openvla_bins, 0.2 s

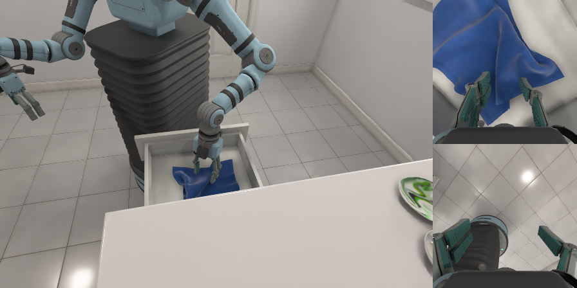R -675 -121 803, -4 68 73, -84 -42 35, 120. L -37 99 777, -9 79 60, -90 -32 29, 57. Camera 1270, 4 -68 -73

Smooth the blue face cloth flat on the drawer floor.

128 128 128 128 128 128 255 128 137 138 128 128 128 121
